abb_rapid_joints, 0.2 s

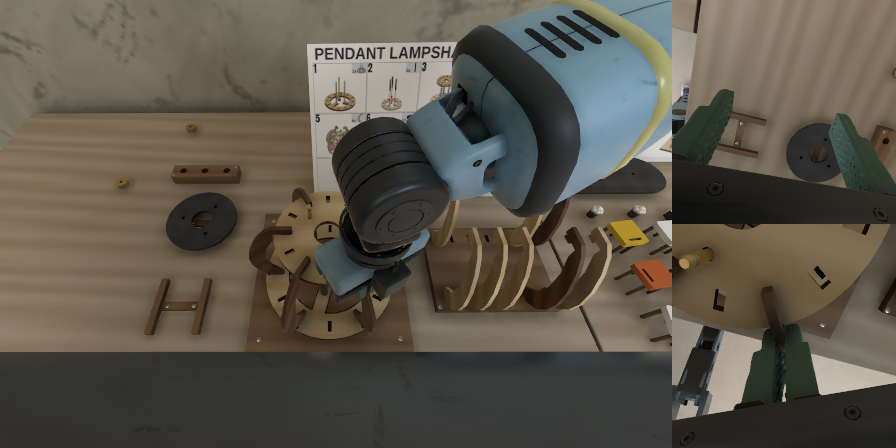R joints 135 17 -108 127 98 -69 75, 322 -37 157, 0 0 -100, 51 -86 0, 5. L joints 142 76 -100 119 -85 110 -46, 394 426 279, -2 21 -98, 100 5 -1, 76. Torso joints 419. Base. Head 0 57. Camera 177 0 533, 54 0 -84, 0 -100 0
T_ROB_R: MoveAbsJ [134.6,17.4,-108.5,127.1,98.0,-69.1,74.6], vmax, fine, tool0;
T_ROB_R: g_MoveTo 4.8;
T_ROB_L: MoveAbsJ [142.3,75.8,-100.0,118.5,-84.9,110.0,-46.3], vmax, fine, tool0;
T_ROB_L: g_MoveTo 76.1;
Set_torso [418.9];
Set_base [0.0,0.0,0.0];
Set_head [0.0,57.0];

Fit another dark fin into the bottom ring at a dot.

T_ROB_R: g_MoveTo 18.8;
Set_base [0.1,0.0,0.0];
